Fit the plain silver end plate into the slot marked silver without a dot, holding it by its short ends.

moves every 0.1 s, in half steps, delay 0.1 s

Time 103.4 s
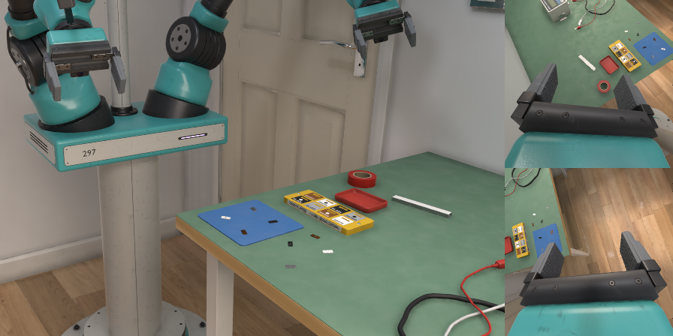C520 R437554478538563432411505454094 L574541551512552415404527502094

hold
R501500498
R506500495500498500500
R516500492500496500500
R525500486501492498500
R534500481501488498500
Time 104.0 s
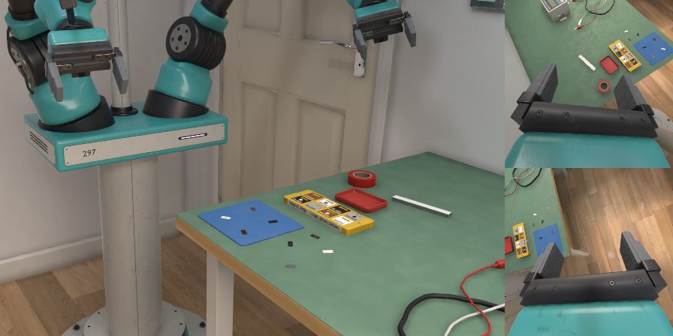C520 R439554477540563433412505452094 L574541551512552415404527502094

R545500474498486499500
R556500472500482497500
R564500468500478497500
R569502464500476497500
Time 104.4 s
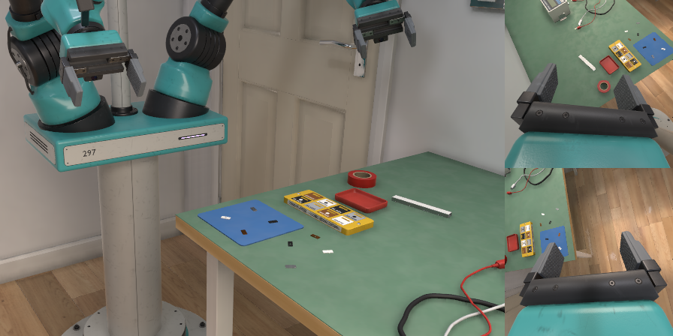C520 R450554471549563439419506442094 L574541551512552415404527502094

R576504462500474500500
R582504461498472499500
R587506460498468499500
R589508462498466499500
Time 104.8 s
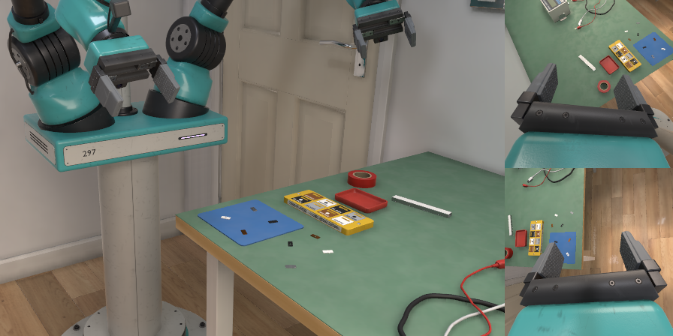C520 R467555463560562450432506427094 L574541551512552415404527502094

R589510462497466500500
R589512464497464500500
R590516467496462502500
R586522469496462502500
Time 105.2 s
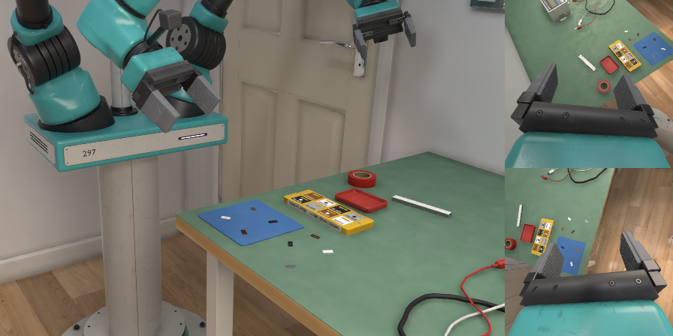C520 R486558455571562467454505411094 L574541551512552415404527502094

R582528471496460502500
R574532475495460504500
R570534480495462504500
R565538484496462505500
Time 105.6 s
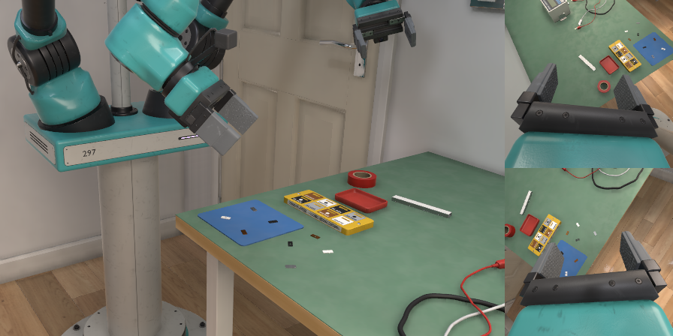C520 R503565449576563487482501402094 L574541551512552415404527502094

R555542486495462506500
R548544489495464506500
R542544491497466508500
R535546494497466508500
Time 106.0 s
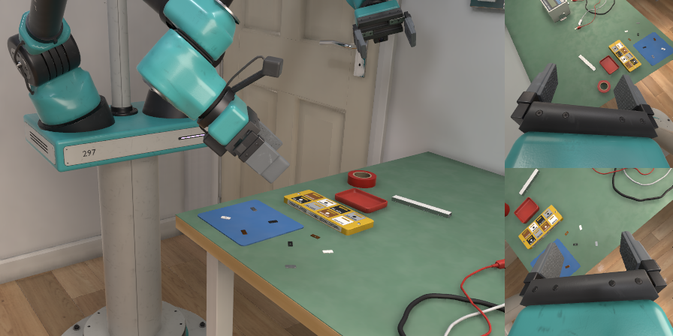C520 R515574446574567506511498401094 L574541551512552415404527502094

R529548494496468509500
R522544497496470509500
R518542499497472508500
R514542501500476507500
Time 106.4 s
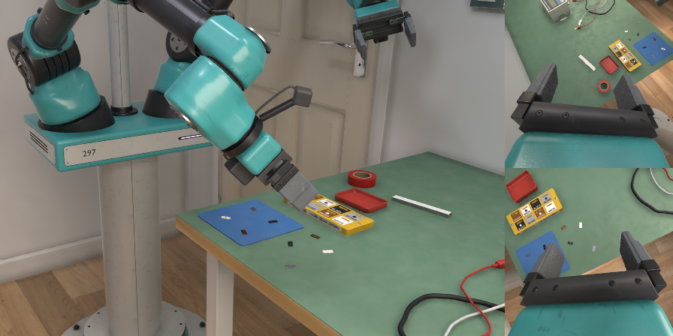C520 R521584445566572522535497406094 L574541551512552415404527502094

R509540502498478509500
R506536502497478508500
R503532502498482506500
R500528503501486506500
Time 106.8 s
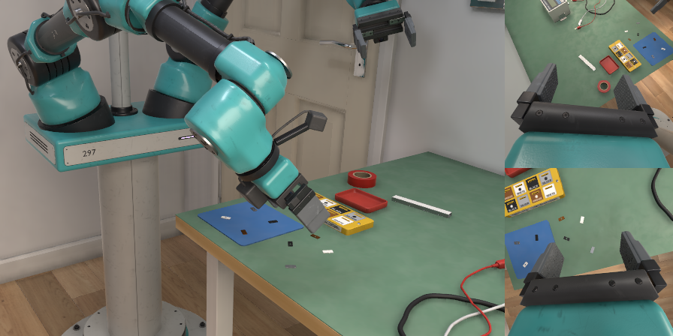C520 R523592446557576531550498414094 L574541551512552415404527502094

R500524503501488506500
R500520503499488504500
R500514503498492503500
R499508502499496502500
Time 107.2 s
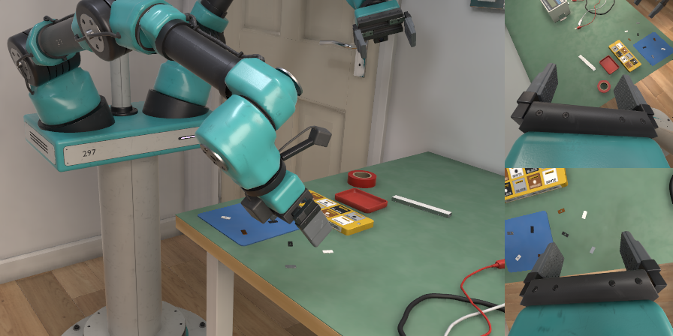C520 R523597446551578536558500419094 L574541551512552415404527502094

R500504500
R500502500
hold
hold
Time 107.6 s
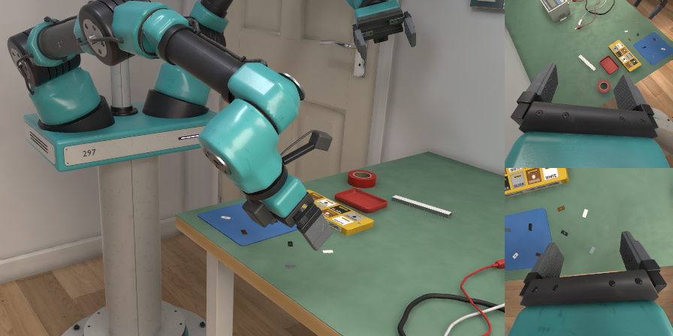C520 R523598446550579536559500419094 L574541551512552415404527502094

hold
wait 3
R500506500502498501460
R500510500502498501460
R503514500500500500460
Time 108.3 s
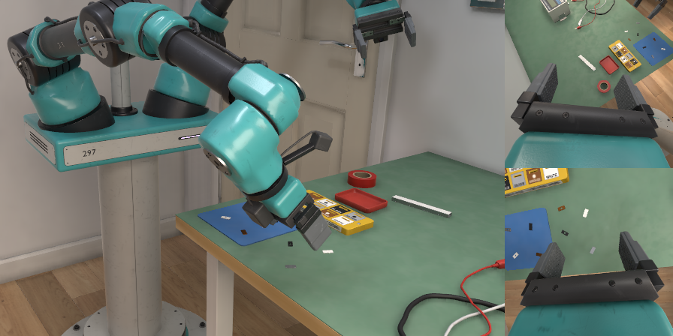C520 R523599447549579537560501420081 L574541551512552415404527502094

R503512500498500499460
R502514501500500500460
R500514500500500500460
R501516498500500500460
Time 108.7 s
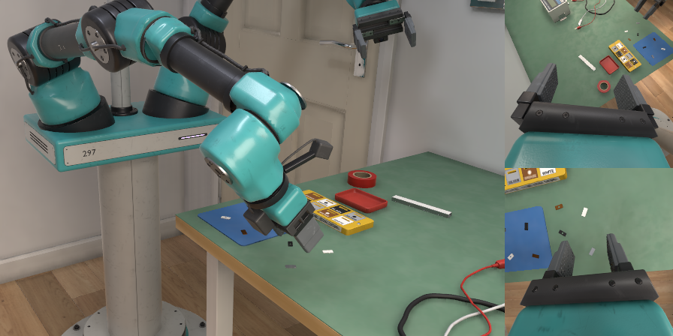C520 R523602447549579537560500420045 L574541551512552415404527502094

R503514500500500500460
R502514501500500500464
R502514501
R500516500
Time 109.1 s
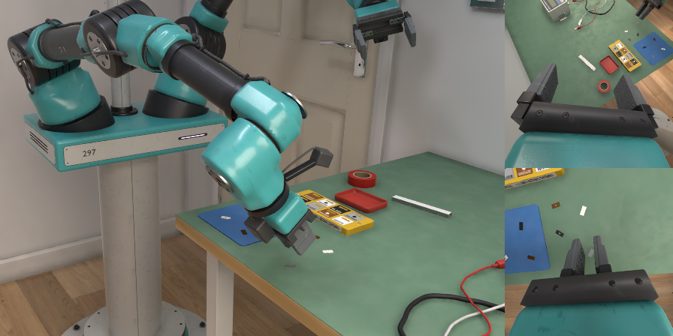C520 R524605447550579537560500420009 L574541551512552415404527503094

R500514500
R501514498
R503514500
R502514501
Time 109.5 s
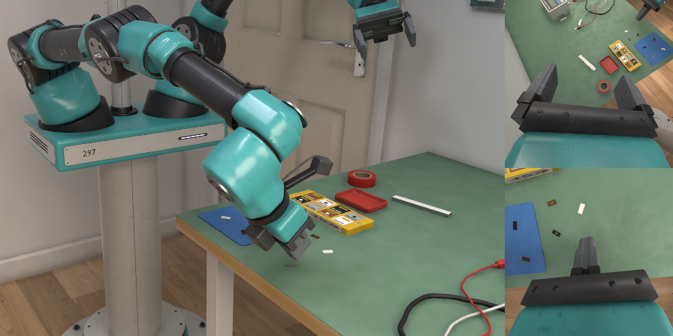C520 R524608447549579537560500420000 L574541551512552415404527502094

R500510500
hold
hold
hold
R500502500
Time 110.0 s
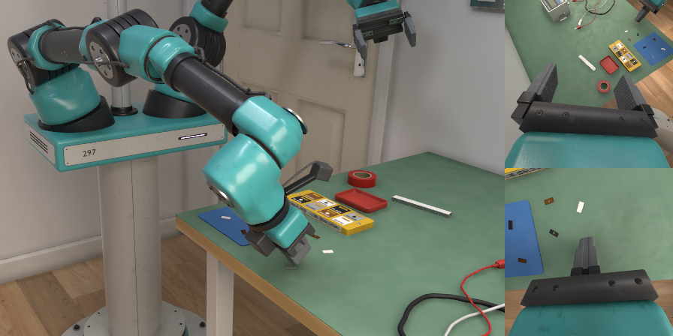C520 R524610447550579537560500420000 L574541551512552415404527502094

hold
R500504500
R500506500
R500506500
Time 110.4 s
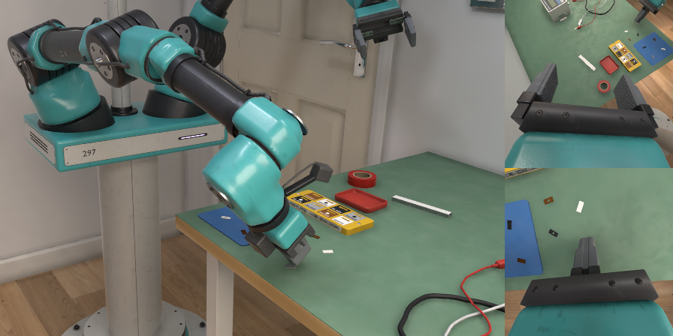C520 R524611447549579537560500420000 L574541551512552415404527502094

R500504500
R500506500
R500506500
R500500500
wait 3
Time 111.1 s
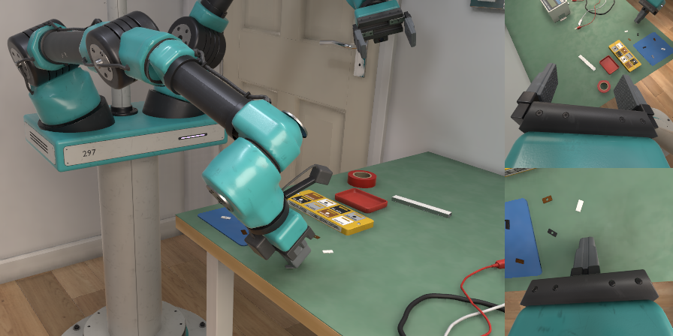C520 R524611447550579537560500420000 L574541551512552415404527502094

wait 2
R500502500
hold
R500504500
R500506500
R499506502500504503500
R498506503500508503500
R496506505500514500500
R494506505500520500500
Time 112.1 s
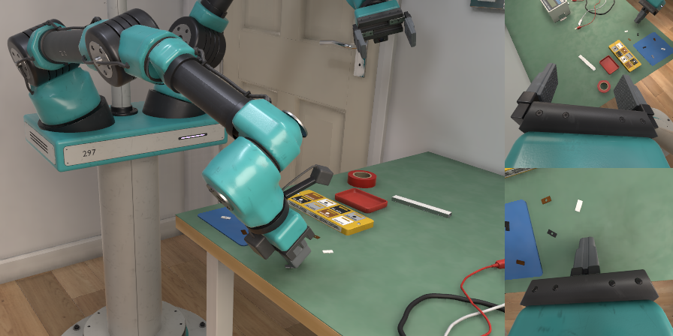C520 R524611447550579535556500417000 L574541551512552415404527502094

R492506507500524500500
R491506508500526500500
R491506508502526501500
R491506508502526501500
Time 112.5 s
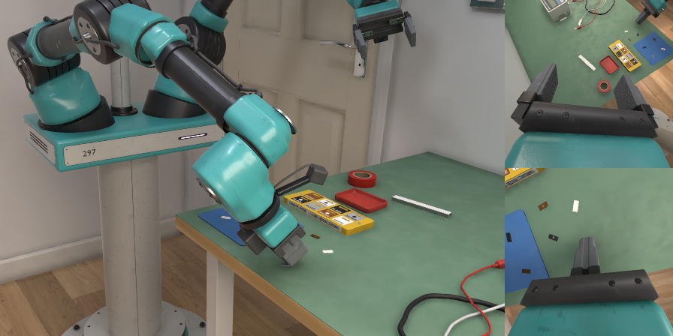C520 R522611448556579525540500408000 L574541551512552415404527503094

R491506508502528501500
R491506508500528500500
R491506508500526500500
R491506508502526501500
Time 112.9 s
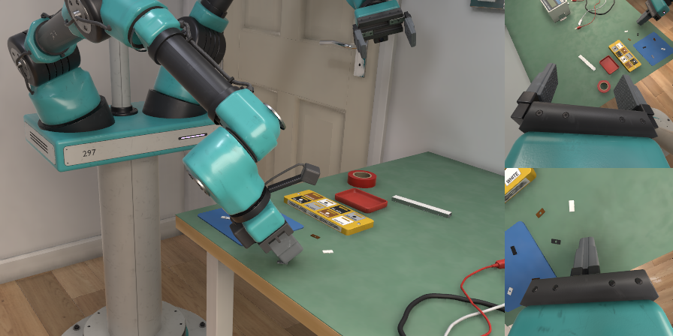C520 R521611449560579513521500402000 L574541551512552415404527503094

R491506508502528501500
R491506508500528500500
R492506507500526500500
R492506507502526501500
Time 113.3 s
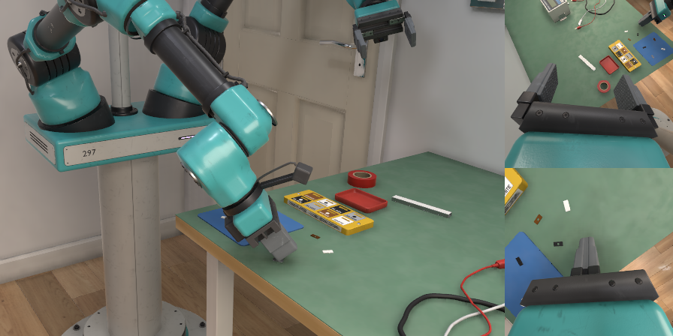C520 R519611450562579500500500400000 L574541551512552415404527503094

R491506508502524501500
R492506507500522500500
R494506505500518500500
R496506505502510501500
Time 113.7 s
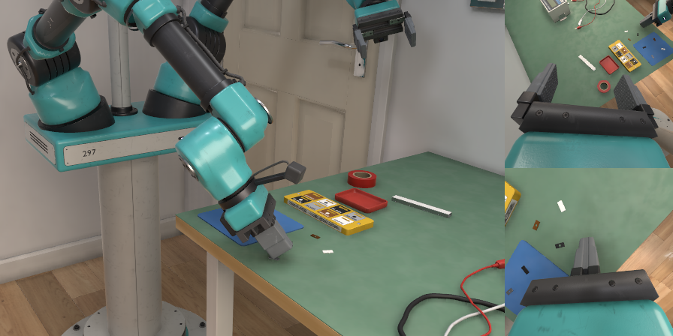C520 R517611451561579490483500401000 L574541551512552415404527503094

R498500503502504501500
R500494503500500503530
R503490502499490502500
R503492502500478500500
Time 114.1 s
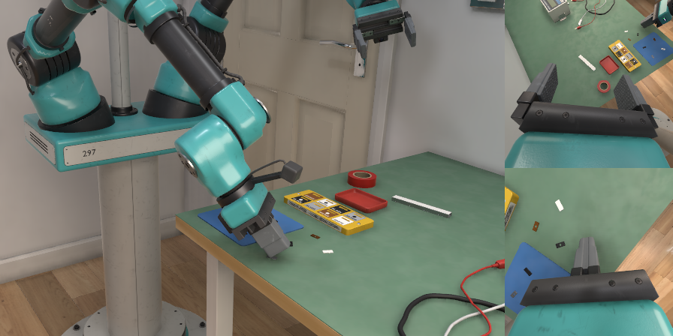C520 R517610452560579489481500402002 L574541551512552415404527503094

R502494501501470498500
R503496502501466498500
R502496501500464500500
R500496503500464500500
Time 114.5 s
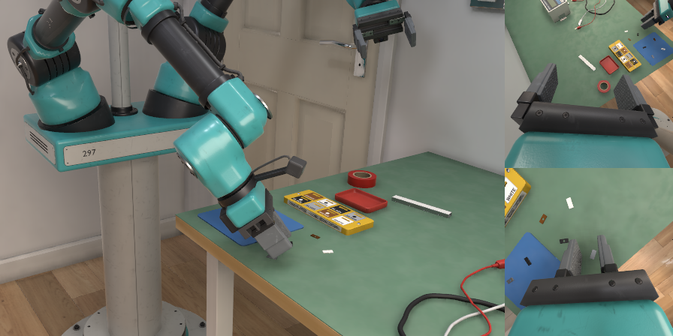C520 R517609452561579503504501400030 L574541551512552415404527502094

R502496504500464500500
R502498504500464500500
R500496503500466500500
R500498503500466500500
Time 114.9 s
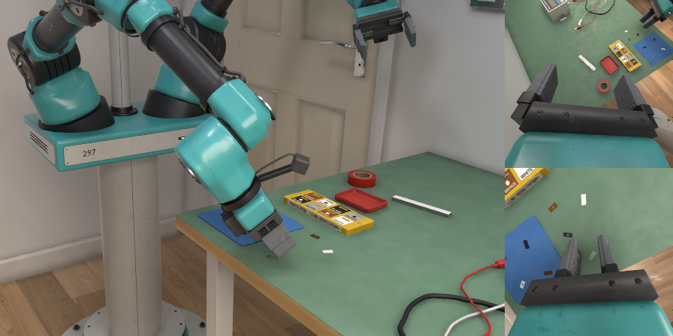C520 R517609453558579519531500405030 L574541551512552415404527502094

R500498503501464498500
R500498503501466498500
R499498502500472500500
R500498500500480500500
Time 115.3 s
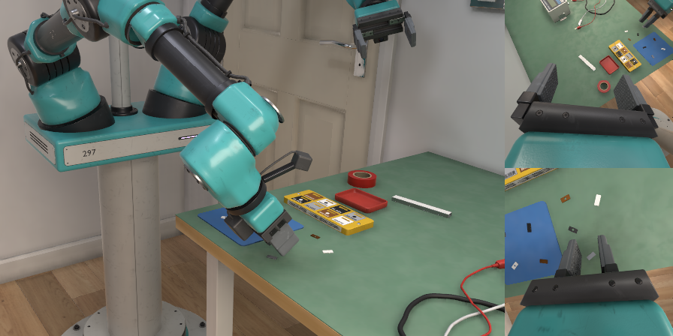C520 R517608454552579533554500416030 L574541551512552415404527502094

R500500500
R500500500500498500500
hold
hold
hold
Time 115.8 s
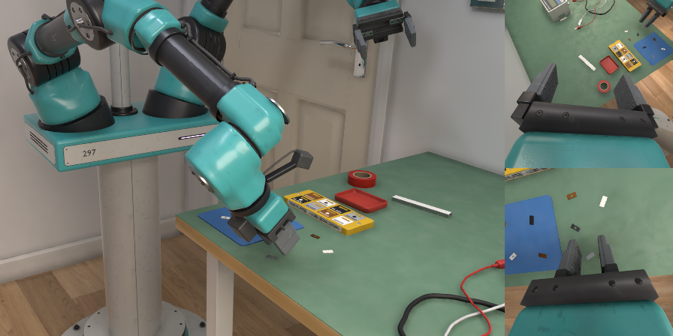C520 R517608454549579537559500419030 L574541551512552415404527502094

R501504506500494500480
R501506508500490500500
R503508510500488500500
R502510507500490500500
